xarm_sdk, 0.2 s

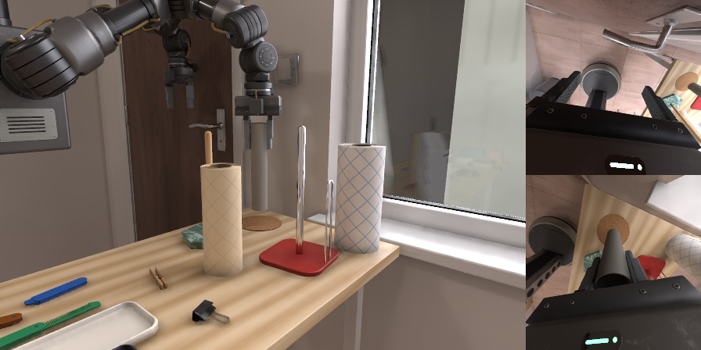R 468 -485 212, 1 0 -100, 56 -83 1, 42. L 532 -48 316, 0 0 -100, 0 -100 0, 110. Camera -158 -1075 302, 72 66 -19, 68 -74 0
right.set_servo_cartesian([468.4, -485.4, 211.8, 179.7, -0.4, 34.0])
right.set_gripper_position(324)
left.set_servo_cartesian([531.8, -48.3, 315.7, 180.0, 0.0, 0.0])
left.set_gripper_position(850)

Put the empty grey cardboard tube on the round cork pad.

right.set_servo_cartesian([468.6, -485.5, 195.5, 179.7, -0.4, 34.0])
right.set_gripper_position(308)
left.set_servo_cartesian([531.9, -48.4, 315.7, 180.0, 0.0, 0.0])
